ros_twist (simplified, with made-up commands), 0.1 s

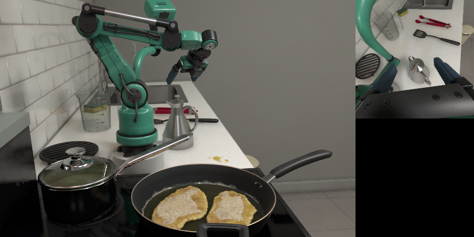R 113 144 215, -45 62 -64, 81 59 0, 76. Camera 202 -867 368, -10 96 -26, 99 10 -2

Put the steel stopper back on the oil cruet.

twist: {linear: {x: 0.009, y: -0.017, z: 0.045}, angular: {x: 0.00, y: 0.00, z: 0.00}}
gripper: {position: 0.076}
